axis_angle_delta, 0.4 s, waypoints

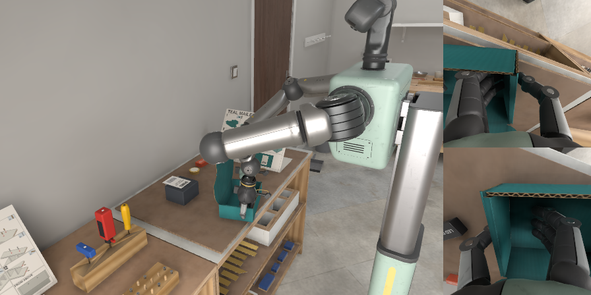R 535 -80 852, 4 -7 -100, -41 91 -8, 48, tips 0 -34 145, 23 33 146, 0 32 146, -23 35 146. L 443 106 863, 11 3 -99, -33 94 -1, 17, tips 0 5 143, 23 -30 146, 0 -29 146, -23 -29 146. Base. Camera -132 1039 1654, 54 -74 -40, -82 -58 -3

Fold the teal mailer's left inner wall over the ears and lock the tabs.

right position: -0.1 -0.5 -0.8; rotation: -0.97 -0.25 -0.07 1.5; gripper: 4.7; thumb: 0.0 0.0 0.0; index: 0.0 -0.1 0.1; middle: 0.0 0.0 0.1; ring: 0.0 0.0 0.1
left position: -0.2 0.6 0.2; rotation: 0.97 0.22 -0.03 0.9; gripper: 0.3; thumb: 0.0 -2.2 -1.4; index: 0.0 1.6 -0.4; middle: 0.0 1.7 -0.5; ring: 0.0 1.6 -0.4
base: 0.0 0.0 0.0
